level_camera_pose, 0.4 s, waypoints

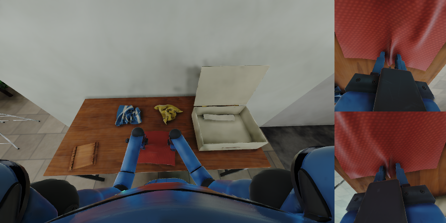R 48 858 294, 0 100 0, 5 0 100, 32. L -183 857 305, 0 100 0, -5 0 -100, 32. Base. Camera 873, 0 80 60, 100 0 0
R512714324500600500505500600032 L454714326500600500495500400032 B500500500

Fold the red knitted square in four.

R512715324500600500505500600028 L454715326500600500495500400028
